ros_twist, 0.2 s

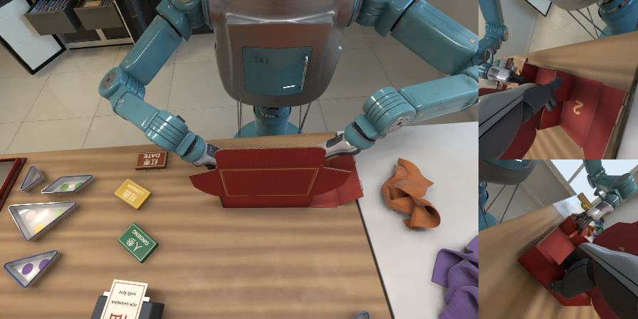R 501 -125 44, 10 -3 -99, -8 100 -4, 0, tips 15 36 124, 16 59 124, 7 45 58. L 495 146 60, 39 14 -91, 20 95 23, 0, tips 64 -96 80, 23 -81 105, 5 -84 111. Base. Camera 808 -10 633, -52 -11 -84, -10 99 -7

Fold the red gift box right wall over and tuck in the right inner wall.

right_twist: {linear: {x: 0.002, y: -0.001, z: 0.063}, angular: {x: 0.19, y: 0.04, z: 0.00}}
right_gripper: {position: 0.000}
right_thumb: {thumb_x: 0.000, thumb_y: -0.007, thumb_z: 0.000}
right_index: {index_x: -0.005, index_y: 0.004, index_z: 0.003}
right_middle: {middle_x: 0.001, middle_y: -0.002, middle_z: 0.006}
left_twist: {linear: {x: 0.000, y: 0.000, z: 0.000}, angular: {x: 0.00, y: 0.00, z: 0.00}}
left_gripper: {position: 0.000}
left_thumb: {thumb_x: 0.000, thumb_y: 0.000, thumb_z: 0.000}
left_index: {index_x: 0.000, index_y: 0.000, index_z: 0.000}
left_middle: {middle_x: -0.006, middle_y: 0.003, middle_z: 0.002}
cmd_vel: {linear: {x: 0.000, y: 0.000}, angular: {z: 0.00}}
